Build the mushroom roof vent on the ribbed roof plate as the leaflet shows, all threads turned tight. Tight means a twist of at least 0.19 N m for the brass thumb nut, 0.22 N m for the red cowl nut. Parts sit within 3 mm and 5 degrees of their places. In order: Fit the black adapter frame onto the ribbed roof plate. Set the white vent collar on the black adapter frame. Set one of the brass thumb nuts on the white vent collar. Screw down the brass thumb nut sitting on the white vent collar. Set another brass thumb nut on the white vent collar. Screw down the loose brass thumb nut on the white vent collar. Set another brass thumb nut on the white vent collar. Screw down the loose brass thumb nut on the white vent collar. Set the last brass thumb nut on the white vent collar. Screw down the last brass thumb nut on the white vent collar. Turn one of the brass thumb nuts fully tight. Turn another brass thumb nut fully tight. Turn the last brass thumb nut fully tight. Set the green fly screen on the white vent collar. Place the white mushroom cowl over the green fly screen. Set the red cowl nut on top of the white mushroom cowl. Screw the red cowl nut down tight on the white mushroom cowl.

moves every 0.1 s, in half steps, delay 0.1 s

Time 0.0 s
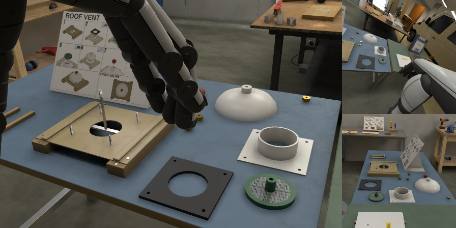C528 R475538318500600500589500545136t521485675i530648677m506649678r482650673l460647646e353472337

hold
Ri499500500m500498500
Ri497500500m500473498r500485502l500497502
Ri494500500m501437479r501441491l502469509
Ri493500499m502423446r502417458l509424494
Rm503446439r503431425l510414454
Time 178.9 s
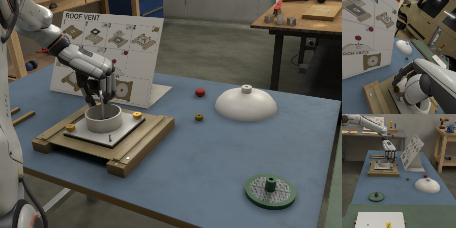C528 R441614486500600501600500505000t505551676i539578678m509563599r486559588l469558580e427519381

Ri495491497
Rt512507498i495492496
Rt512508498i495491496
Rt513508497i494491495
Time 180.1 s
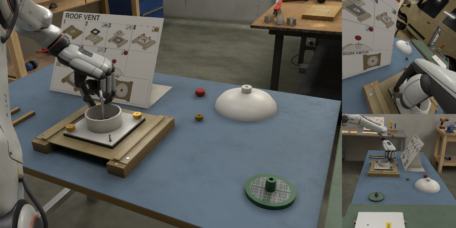C528 R441614486500600501600500505010t520543677i522586679m509563599r486559588l469558580e427519381

Rt492499500i508501500
Rt486504500i513496500
Rt485508500i515492500
Rt490509500i509492500
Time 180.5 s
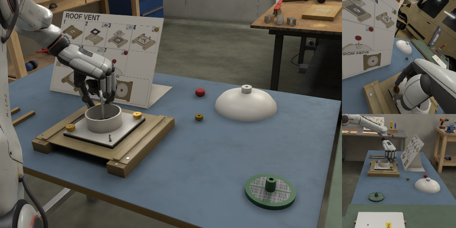C528 R441614486500600501600500505013t513542677i531588678m509563598r486559588l469558580e427519381

Rt499510500i501491499
Rt508512499i495488497
Rt511513498i493487496
Rt512508499i494490497
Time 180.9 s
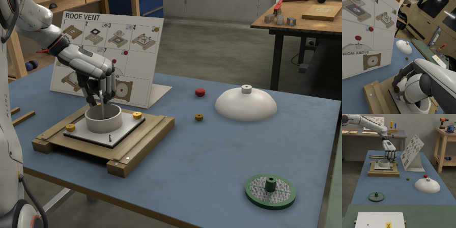C528 R441614486500600501600500505000t505552677i538578678m509563598r486559588l469558580e427519381

hold
Rt512507498i494491496
Rt513508497i494491495
Rt514509497i493491495
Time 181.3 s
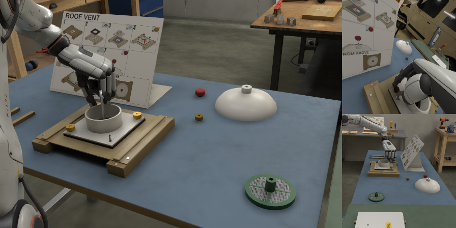C528 R441614486500600501600500505000t508550677i535579679m509563598r486559588l469558580e427519381

Rt514511496i493489495
Rt513512496
Rt510513496i496487496
Rt508514496
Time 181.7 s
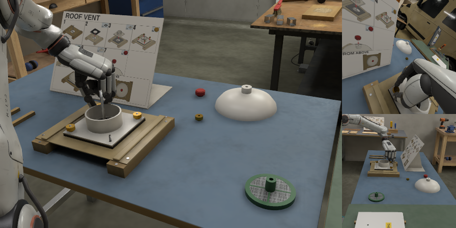C528 R441614486500600501600500505007t518546677i526584678m509563598r486559588l469558580e427519381

Rt502499500i497501500
Rt501496500i500504500
Rt500495500i501505500
Rt495498500i506502500
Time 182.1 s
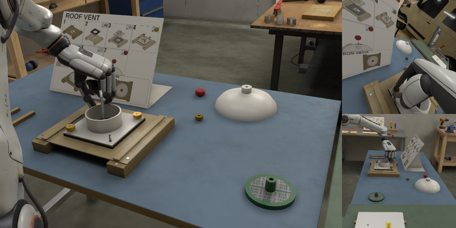C528 R441614486500600501600500505010t521543677i522586679m509563599r486559588l469558580e427519381

Rt488502500i511498500
Rt484507500i514494500
Rt487508499i512492499
Rt496509500i505492499
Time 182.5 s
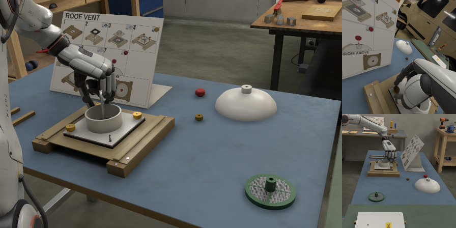C528 R441614486500600501600500505010t510543677i534586679m509563599r486559588l469558580e427519381

Rt505511499i497489497
Rt510513498i493487496
Rt511508499i494491497
Rt511507499
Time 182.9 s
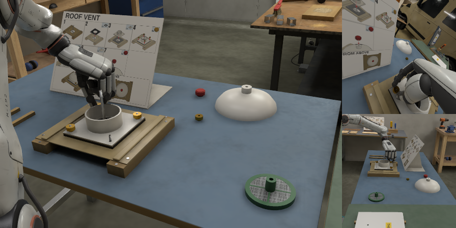C528 R441614486500600501600500505000t507553677i538577677m509563599r486559588l469558580e427519381

Rt512507499i495492497
Rt512508498i494491496
Rt513509497i494491496
Rt513510497i493490496
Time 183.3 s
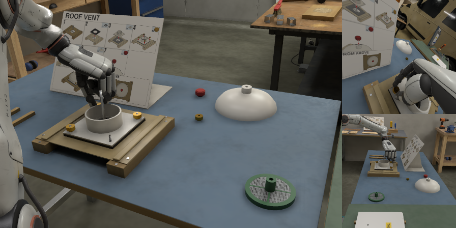C528 R441614486500600501600500505001t510549677i534580678m509563599r486559588l469558580e427519381

Rt513511496i494489495
Rt513513496i495489495
Ri497488496
Rt505500500i497501500
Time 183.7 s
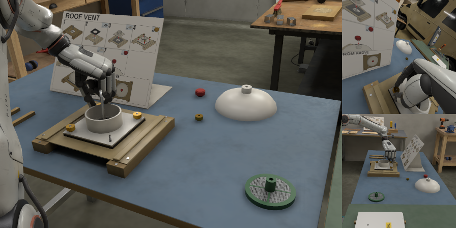C528 R441614486500600501600500505007t517545677i526584678m509563599r486559588l469558580e427519381

R501498498t502497500i498503500
Rt501496499i499504499
Rt498497499i503503499
Rt491500500i509500500
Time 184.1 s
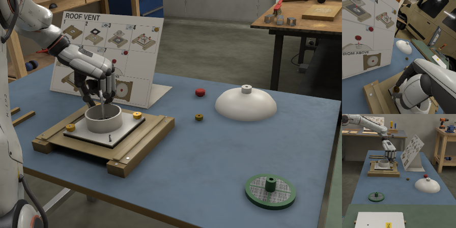C528 R441614486500600501600500505012t521542677i522587678m509563599r486559588l469558580e427519381

Rt485505500i514495500
Rt485509500i514492500
Rt492509500i508492500
Rt502510500i500490499
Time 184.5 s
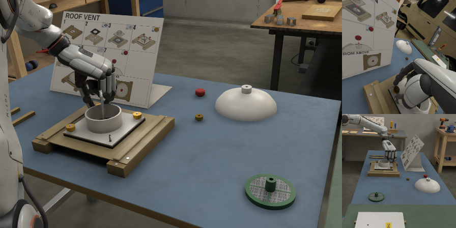C528 R441614486500600501600500505007t506545677i537584678m509563598r486559588l469558580e427519381

Rt509512499i494487497
Rt511512498i493487496
Rt511508499i494491497
Rt512508498
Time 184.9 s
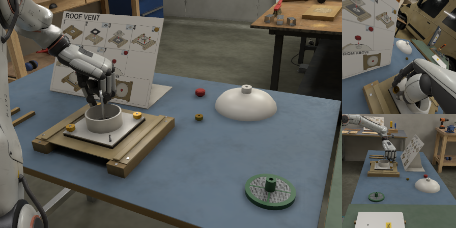C528 R441614486500600501600500505000t506552677i538578678m509563598r486559588l469558580e427519381

Rt512508498i494491496
Rt513508497i493491495
Rt514509497i493491495
Rt515511497i494489495
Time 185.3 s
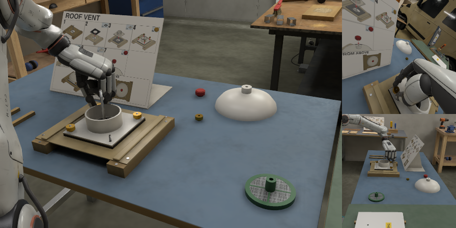C528 R441614486500600501600500505003t509548677i533581679m509563598r486559588l469558580e427519381

Rt512513496i495488495
Rt510514496i496487496
hold
Rt501498500i498502500
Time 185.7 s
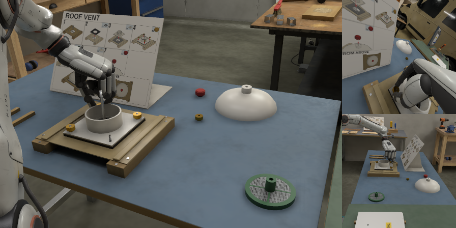C528 R441614486500600501600500505007t520545677i524584678m509563598r486559588l469558580e427519381

Rt500495500i500505500
Rt498495499i501504499
Rt493498500i506502500
Rt487503500i512497500
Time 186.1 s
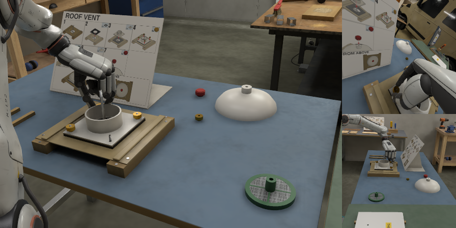C528 R441614486500600501600500505014t521541677i523588678m509563599r486559588l469558580e427519381

Rt485508500i515493500
Rt489509500i511492500
Rt498510499i503491499
Rt506511499i496489498
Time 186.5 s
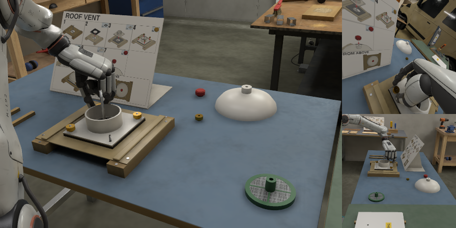C528 R441614486500600501600500505005t505547677i539582678m509563598r486559588l469558580e427519381

Rt510513498i493487496
Rt511507499i494491497
Rt511507499
Rt512507499i495492497
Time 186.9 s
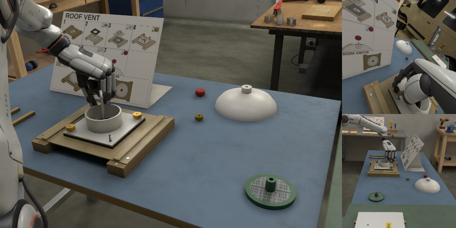C528 R441614486500600501600500505000t507552677i536577678m509563598r486559588l469558580e427519381

Rt512508498i494492496
Rt513509497i493491495
Rt514510496i494490495
Rt513511496i494489495
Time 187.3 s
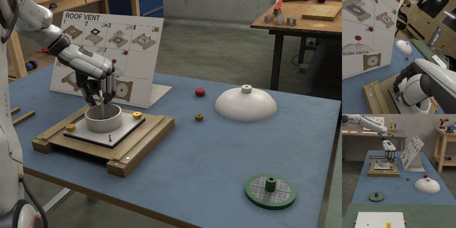C528 R441614486500600501600500505003t511548677i531582679m509563598r486559588l469558580e427519381

Rt512513496
Rt510514496i497487496
Rt504500500i498501500
Rt503497500i499504500
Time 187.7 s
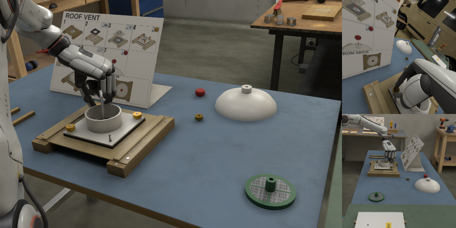C528 R441614486500600501600500505008t520544677i523585678m509563598r486559588l469558580e427519381

Rt501496500i500504500
Rt497498500i504502500
Rt489501500i510499500
Rt484506500i514495500
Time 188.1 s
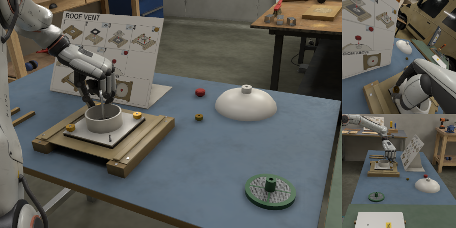C528 R441614486500600501600500505014t521541677i524588678m509563598r486559588l469558580e427519381

Rt486508500i513492500
Rt494509499i506491499
Rt504511499i499489498
Rt510513498i494487496
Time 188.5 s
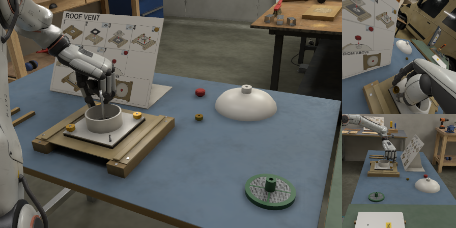C528 R441614486500600501600500505002t504548677i540581678m509563598r486559588l469558580e427519381

Rt512508500i494490497
Rt511508499i494491497
Rt512508499
Rt512508498i494490496
